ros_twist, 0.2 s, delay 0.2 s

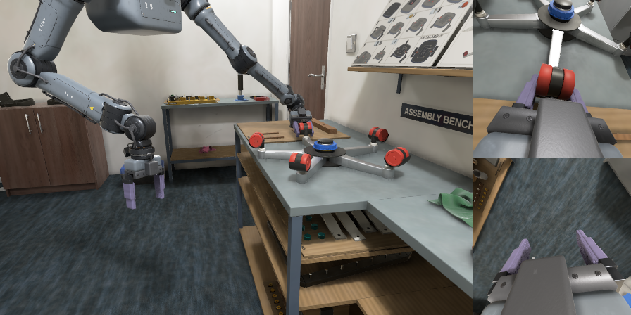R 172 -292 -12, 4 -11 -99, -21 -97 10, 94. L 506 413 46, 36 -75 -55, -90 -44 1, 54. Base. Camera 730 -935 363, -37 88 -30, 93 38 -3

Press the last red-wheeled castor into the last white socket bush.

right_twist: {linear: {x: 0.000, y: 0.000, z: 0.000}, angular: {x: 0.00, y: 0.00, z: 0.00}}
right_gripper: {position: 0.094}
left_twist: {linear: {x: 0.002, y: -0.004, z: 0.007}, angular: {x: 0.03, y: 0.01, z: 0.01}}
left_gripper: {position: 0.045}
cmd_vel: {linear: {x: 0.000, y: 0.000}, angular: {z: 0.00}}
